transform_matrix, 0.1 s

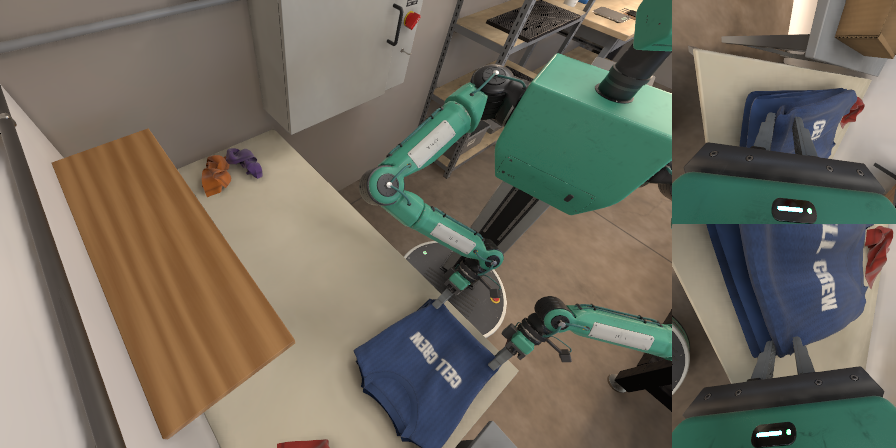R 454 -36 854, 62 -12 -77, 75 -16 64, 27. L 507 170 854, 63 -13 -76, 75 -16 65, 27. Base. Camera 975 -85 1776, -48 -34 -81, -63 77 5
right matrix: 0.203 0.755 0.624 0.454 0.979 -0.161 -0.125 -0.036 0.006 0.636 -0.772 0.854; gripper: 0.027
left matrix: 0.208 0.746 0.633 0.507 0.978 -0.160 -0.134 0.170 0.001 0.647 -0.763 0.854; gripper: 0.027
base: 0.000 0.000 0.000

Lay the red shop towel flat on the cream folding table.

right matrix: 0.212 0.787 0.580 0.436 0.977 -0.176 -0.118 -0.031 0.010 0.592 -0.806 0.855
left matrix: 0.217 0.777 0.590 0.489 0.976 -0.176 -0.128 0.176 0.004 0.604 -0.797 0.855
